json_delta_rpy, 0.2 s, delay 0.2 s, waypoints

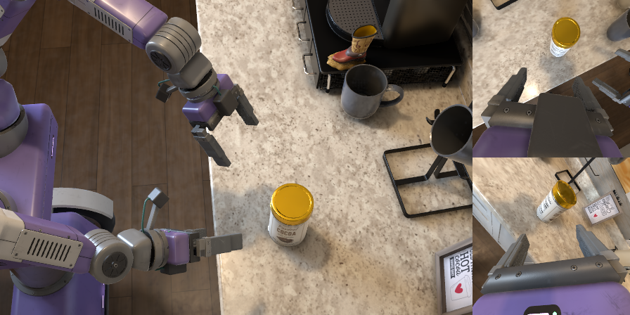R 517 -253 132, 80 28 -53, 60 -44 67, 94. L 567 -86 200, 43 -31 -85, -58 -81 0, 94. Camera 511 -663 1099, 5 51 -86, 100 -9 0

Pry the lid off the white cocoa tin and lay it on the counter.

{"right": {"position": {"x": 31.1, "y": 12.2, "z": -38.4}, "rotation": {"roll": 29.3, "pitch": -0.7, "yaw": -9.7}}, "left": {"position": {"x": 22.6, "y": -27.6, "z": -24.3}, "rotation": {"roll": -4.2, "pitch": -5.7, "yaw": -7.7}}}
